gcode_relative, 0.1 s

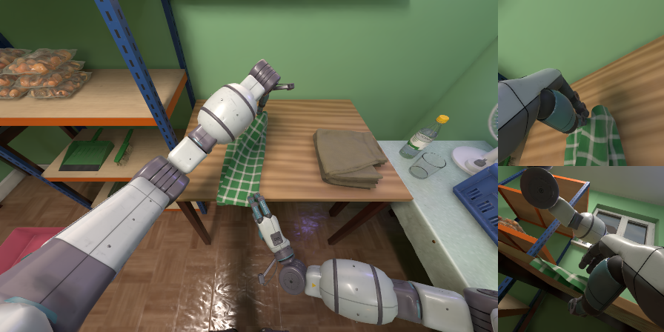R 507 -20 758, 86 40 -33, 30 14 94, 71, tips 21 12 153, 30 103 154, 6 103 154. L 925 -45 906, 10 2 -99, -98 -16 -10, 0, tips 20 -50 153, 31 -62 155, 5 -55 152. Base. Head 0 52. Camera 211 0 1386, 62 0 -78, 0 -100 0

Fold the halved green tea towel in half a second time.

T1 G91 G1 X0.0 Y0.0 Z0.0 A0.0 B0.0 C0.0 S70.5
T2 G91 G1 X-0.4 Y-3.0 Z0.2
